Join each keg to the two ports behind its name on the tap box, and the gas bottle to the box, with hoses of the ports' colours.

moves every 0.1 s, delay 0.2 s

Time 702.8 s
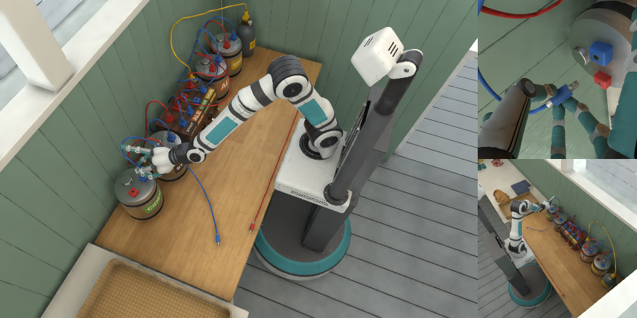C559 R406776409409542499501502400013t500486645i612464629m508513645r493513645l401469641e534678426

hold
R501504499501503505500
R500511499501507510500
R499518499502510513500
R498519499502512515500
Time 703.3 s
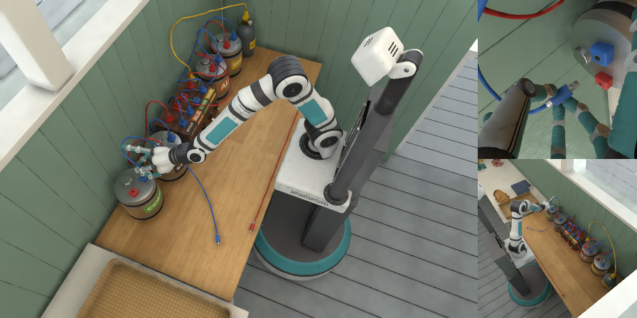C559 R406776410408540501500502400013t500486645i612464629m508513645r493513645l401469641e533679426

R499519499502512515500
R500518499502510513500
R500514500501506508500
R501510500
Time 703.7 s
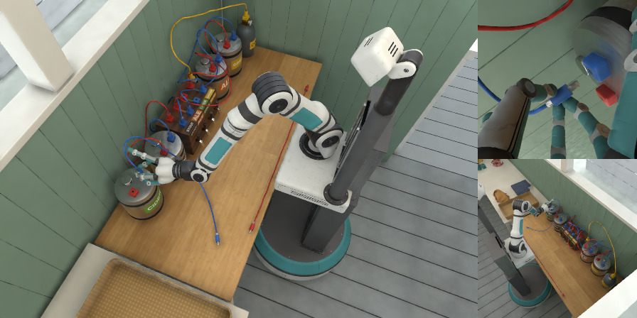C559 R404785409404519519482503402013t500486645i612464629m508513645r493513645l401469641e520691416

R502506501
R502504501
R501503501
R501503500
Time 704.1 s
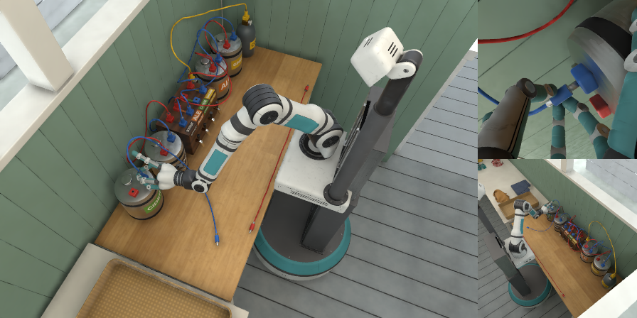C559 R404789409403514522478503402013t500486645i612464629m508513645r493513645l401469641e517695414

hold
hold
hold
R502503501499500501500
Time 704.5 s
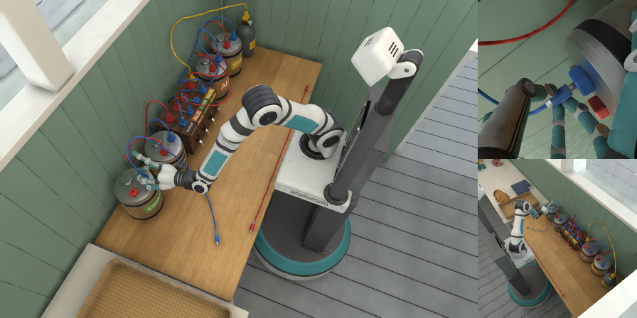C559 R404790409403514522478503402013t500486645i612464629m507513645r493513645l401469641e516695414

R502505501499500502500
R502506501498500502500
R502505501498500502500
hold
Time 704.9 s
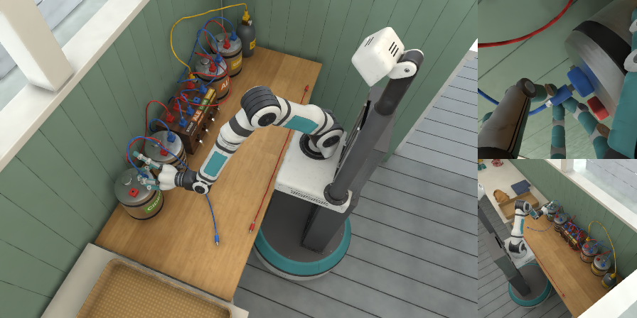C559 R404791409403511522478501403013t500486645i612463629m507513645r493513645l401469641e515696414

Ri498502501
R501503500499499500500i497503502
Ri496505503
Ri498505502
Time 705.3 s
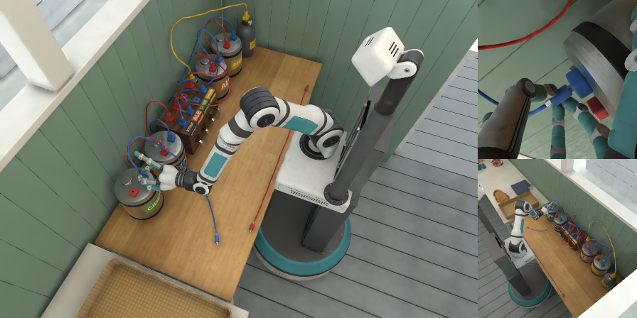C559 R404791410403510522478500402013t500486645i610463630m507513645r493513645l401469641e514697414

Ri500505501
Rt500519486i502504499m494488491r506488491
Rt500490497i504503498m506508500r495508500
Rt500487497i505502497
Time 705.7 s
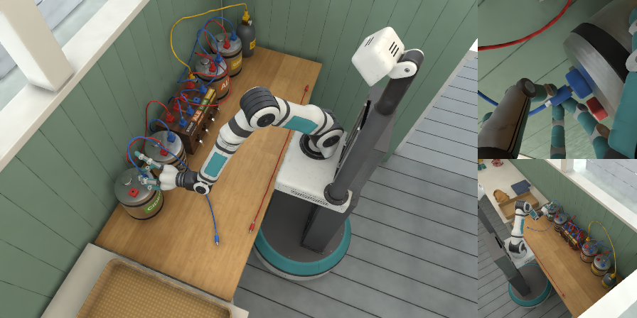C559 R405791410403511522478501402013t500486645i610465630m506513645r492513645l401469641e515697414

Rt500487496i505501496m506507499r495508499
Rt500489500i503500498m507508499r494508499
Rt500498503i500499500m504505500r496505500
Rt500503504i497498501m502502501r498502501
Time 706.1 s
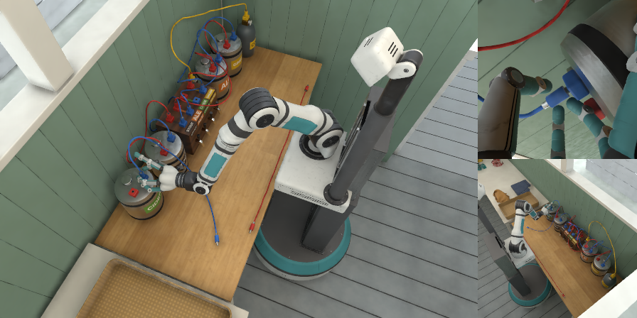C559 R404792409403511522478501402032t500474641i614465628m512520644r488520644l401469641e514697414

Rt500505503i494498504m499500501r500500501
Ri493498504m499499501
Ri493500504
Ri495503504
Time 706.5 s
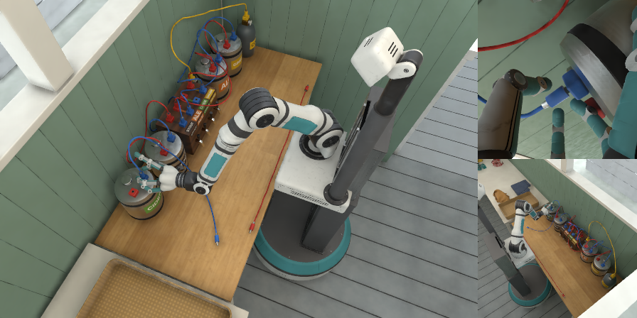C559 R404792409403511521478500402037t500475645i611462629m514523645r485523645l401469641e514697414

Ri499505502
Ri503507499
R501498500i506508497
R502497500i508508496
R502495499499500500500i509507495
R501495499498497495500i508504495
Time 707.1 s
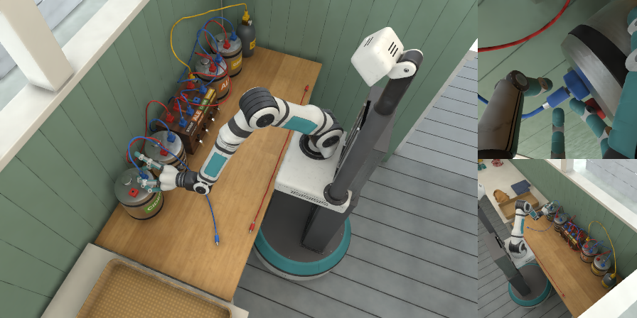C559 R405792410403511522478501402036t500476646i610465631m514523645r485523645l401469641e515697414

R501496500497494489500i502499498
R501496503497488485500i495494503
R501496504497483483500t500499500r500499501
R501496504499482483500t500499501i495496503m501499501r500499502
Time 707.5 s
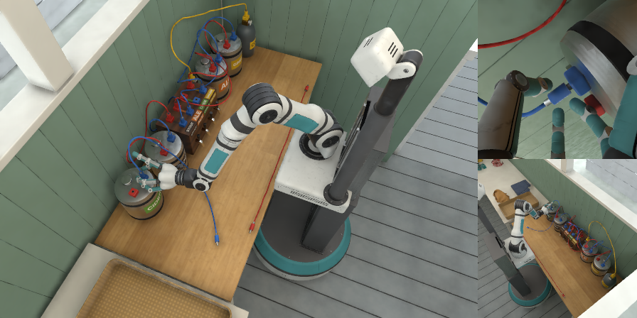C559 R405791409404522515485500401036t500476646i618469625m514523645r485523645l401469641e519691418

R502497503500484483500t500498501i497499502
R501497502501488481500m501499501r500499501
R499496502502491478500
R498496501504495474500
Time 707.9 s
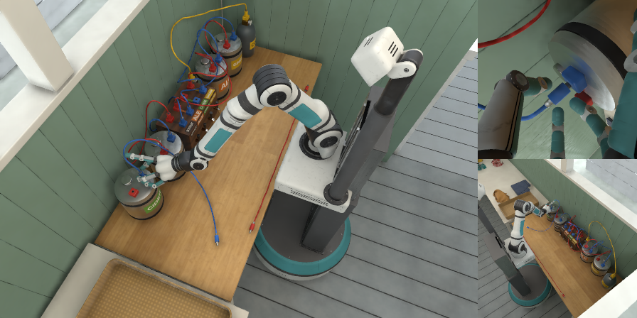C559 R405791409410542494506500400037t500474646i612464629m515522646r485522646l401469641e525685426

R498496501505498472500
R499496499504500471500
R499497501505500471500
R499498500504500471500
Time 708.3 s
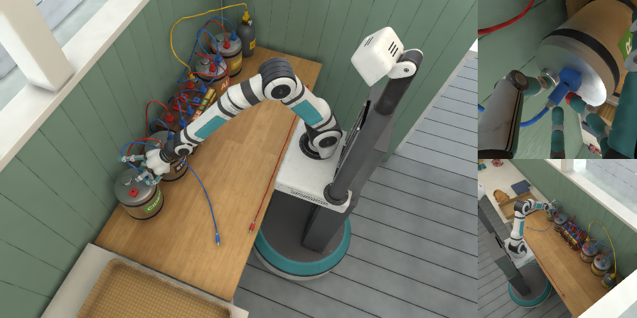C559 R404790410431571489515500401037t500474646i612464629m515522646r485522647l401469641e527683428

R498499500504500471500
R498500500504500473500
R499500500504500475500
R501499500503500483500
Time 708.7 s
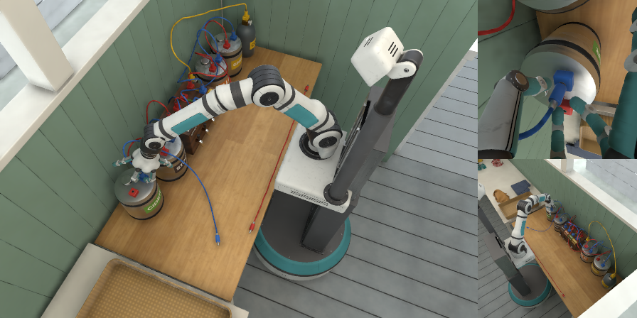C559 R404790410466594495514500401037t500474646i612464629m515522646r485522647l401469641e518690427

R502498500
hold
hold
Ri501500500r500499500l495498496
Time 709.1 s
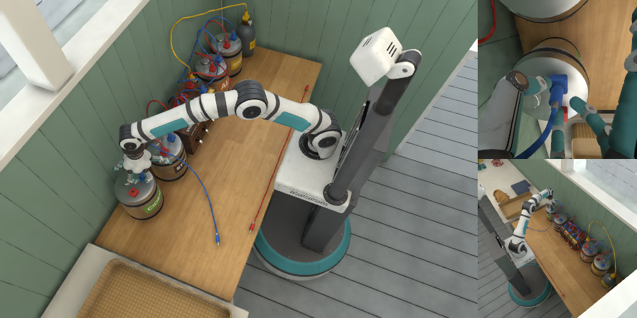C559 R404791410490600499514500401037t500474646i612464629m515522646r485522647l401469641e508701426

Rt500504500m498497500r502496500l486495488
Rt500505500m498496500
Rt500505500m498496500r503496500
Rt500505500m498496500r503496500
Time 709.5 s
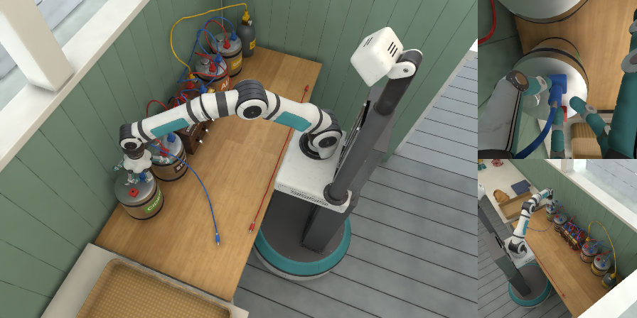C559 R404791410490599499514500401034t500475647i613463629m514521646r486520647l396467637e508701426

Rt500505500m497496500r503496500l496498496
Rt500505500m497496500r503496500
Rt500505500m497496500r503496500
Rt500500499m497496500r503495500
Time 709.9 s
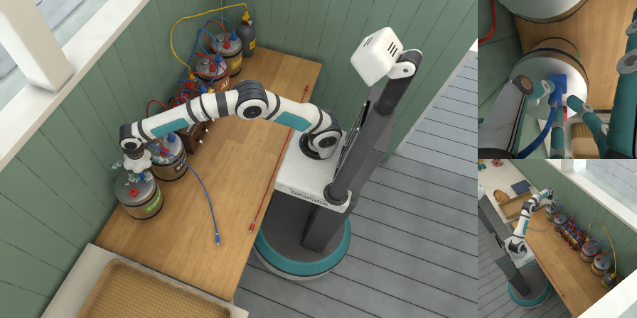C559 R404791410490599499514500401024t500481647i613464629m512517647r488516647l390465632e508701426

Rt500499500m497496500r503495500
Rm497496500r501499500
Rm497496500r500500499
Rm497495500
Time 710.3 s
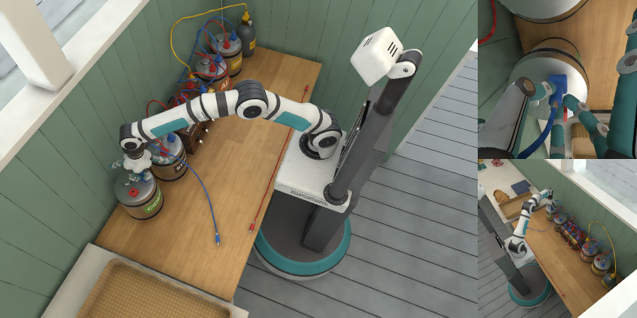C559 R404790410490599499514500401016t500482647i613464629m509512647r491512648l390464631e508701426

Rt500506497m497496497r504495497
Rt500520488i497500502m490486488r512484489l501500500
Rt500532476i495501505m483477477r518475479l503501503
Rt500534472i494502505m481474474r520473475l506502505
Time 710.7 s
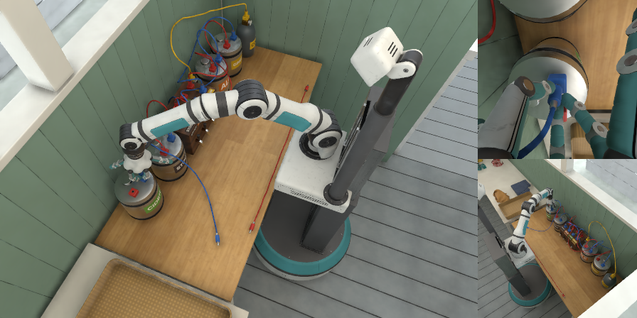C559 R404790410490599499514500401013t500482647i613464629m507510647r492511647l390464631e508701426

Rt500529478i494502505m484479480r516477480l506502505
Rt500525483i494502505m487481484r514479484l506502505
Ri494502505l505502504
Ri494502504
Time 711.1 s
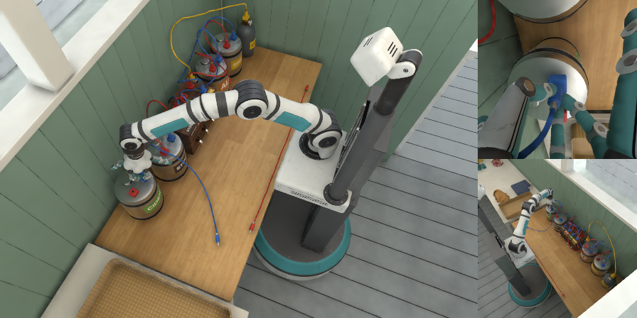C559 R404791410490599499514500401010t500485645i606466635m506509646r493511646l396466637e508701426

Ri494502504r514479483
hold
Ri495502503
hold
